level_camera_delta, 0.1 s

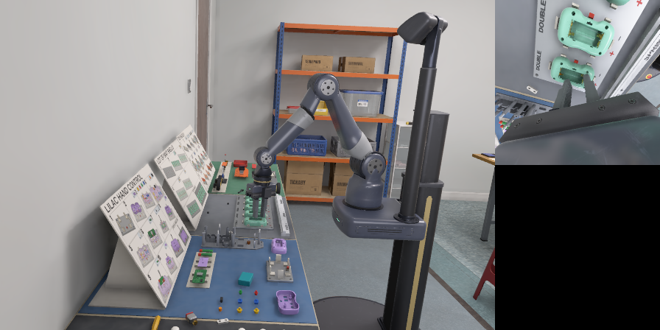R 68 542 1416, -3 100 -5, 82 5 57, 25. Base. Camera 582, 1 24 97, 100 -4 0

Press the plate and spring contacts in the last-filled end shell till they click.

R514500500500540503500 B500500500
